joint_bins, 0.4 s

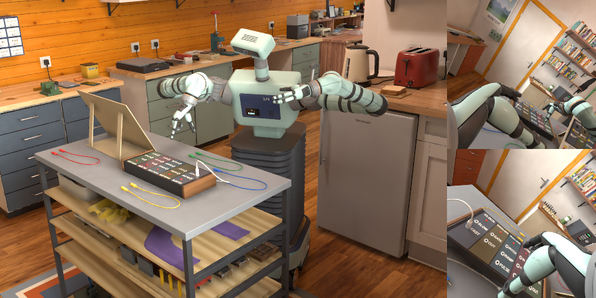R joints 110 51 -64 83 106 -123 125, 654 -148 161, 0 5 -100, 86 -51 -3, 60, tips 13 -11 103, 13 88 104, 5 37 62. L joints 53 88 -4 115 130 -46 88, 515 188 301, -3 -98 -17, -99 0 13, 81, tips 13 10 103, 18 -89 104, 3 -89 105. Torso joints 110. Base. Camera 2206 635 748, -87 -35 -35, -36 93 -4

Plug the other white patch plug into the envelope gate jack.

143 126 94 131 176 85 139 190 128 128 128 128 128 128 128 128 128 128 128 128 128 128 128 128 255 128 128 128 128 128 128 128 128 128 128 128 128 128
